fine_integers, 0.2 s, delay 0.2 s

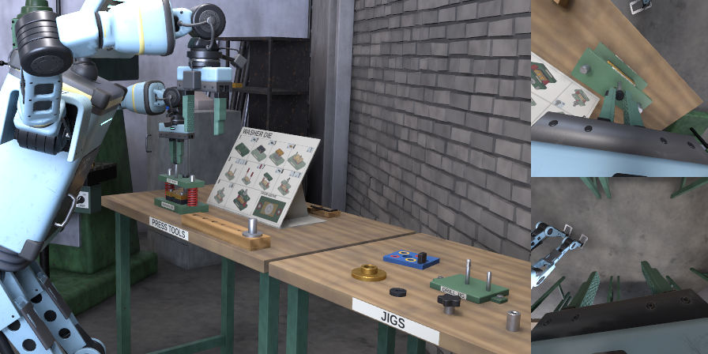R 429 -455 369, 0 -1 -100, 73 -68 1, 74. L 313 466 167, 0 0 -100, -88 48 0, 15. Base. Camera 470 -1898 514, 6 98 -17, 100 -6 2
42911,-45458,36886,28752,12478,-45,7394,31349,46644,16697,15965,-27032,-30,1453,0,0,0

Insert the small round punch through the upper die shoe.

42891,-45467,36855,28753,12478,-46,7394,31355,46639,15633,15963,-27036,-19,0,-3,0,1
